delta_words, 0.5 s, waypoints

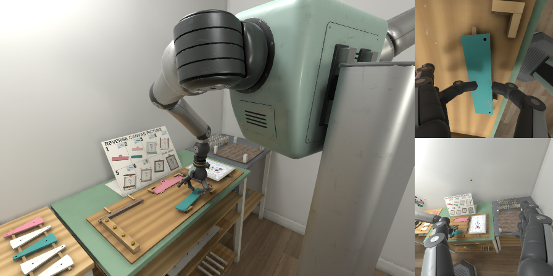R 464 -49 1073, -80 38 47, 55 14 82, 126, tips 0 -75 145, 23 74 147, 0 74 147, -23 74 147. L -48 563 833, -11 99 -1, 80 8 -59, 23, tips 0 22 128, 23 -91 138, 0 -18 129, -23 -92 137. Base. Camera 611, 0 32 95, 100 -2 0

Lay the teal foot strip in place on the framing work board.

R left 1 up 1 near 1 tipaway 0 L left 6 up 5 near 4 ccw 2 tipright 1 open 14t500507500i500488491m500490502r500489492 B500500500
